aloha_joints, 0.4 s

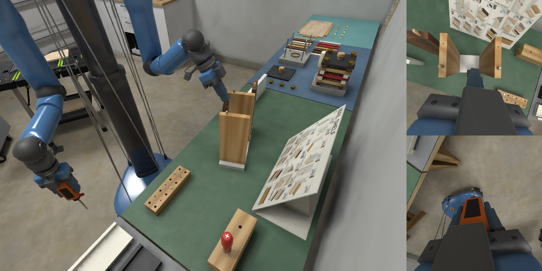R joints 8 -8 104 0 -96 0, 378 -262 904, 0 0 -100, -14 -99 0, 46. L joints 20 -8 135 -10 -99 16, 408 374 1102, 38 32 -87, 64 -77 0, 0. Torso joints 832. Base. Camera 983 43 1557, -66 27 -70, 43 90 -7
[0.355, -0.138, 2.355, -0.166, -1.721, 0.274, 0.00, 0.143, -0.144, 1.818, -0.001, -1.677, -0.002, 0.49, 0.832, 0.000, 0.000, 0.000]

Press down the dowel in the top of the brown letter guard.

[0.373, -0.099, 2.382, -0.155, -1.812, 0.247, 0.00, 0.145, -0.146, 1.828, -0.001, -1.684, -0.004, 0.39, 0.831, 0.000, 0.000, 0.000]
